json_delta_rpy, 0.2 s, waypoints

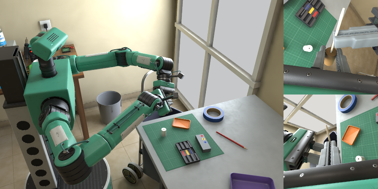R 604 -294 214, 61 58 -54, 23 -78 -58, 2. L 583 -276 178, -17 -67 -72, -77 -37 52, 24. Camera 292 -1234 960, 15 80 -58, 98 -20 -2

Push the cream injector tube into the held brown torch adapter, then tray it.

{"right": {"position": {"x": -4.3, "y": 3.5, "z": -4.2}, "rotation": {"roll": 0.2, "pitch": 0.7, "yaw": 0.5}, "grip": 0.00}, "left": {"position": {"x": 2.2, "y": -1.1, "z": 2.3}, "rotation": {"roll": -0.3, "pitch": -0.2, "yaw": 0.3}, "grip": 0.00}}
